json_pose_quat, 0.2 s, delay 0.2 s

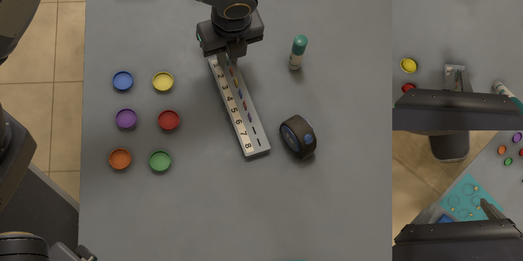R 441 60 1036, 0 0 -100, 0 100 0, 110. L 311 580 795, -1 0 -100, 52 85 0, 14. Camera 634 100 1871, -24 28 -93, 77 64 0
{"right": {"position": [0.441, 0.060, 1.036], "rotation": [0.001, 0.000, -1.000, 0.001], "gripper": 0.110}, "left": {"position": [0.311, 0.580, 0.795], "rotation": [0.003, -0.270, -0.963, 0.000], "gripper": 0.014}}

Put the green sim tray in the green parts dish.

{"right": {"rotation": [0.001, 0.000, -1.000, 0.000]}, "left": {"rotation": [-0.001, -0.270, -0.963, 0.001], "gripper": 0.000}}
